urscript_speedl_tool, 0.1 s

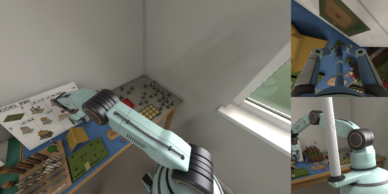R -461 649 386, -5 99 11, 71 -4 71, 7, tips 0 -12 146, 10 7 146, -9 6 145. Base. Head -41 46. Camera 698, 0 72 70, 100 0 0

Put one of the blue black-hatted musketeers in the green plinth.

speedl(in_tool([0.000, 0.000, 0.000, 0.00, 0.00, 0.00]), a=5)
rq_move(255)
set_thumb([0.000, 0.000, 0.000])
set_index([0.000, 0.000, 0.000])
set_middle([0.000, 0.000, 0.000])
set_base([0.000, 0.000, 0.00])
set_head([0.00, 0.00])
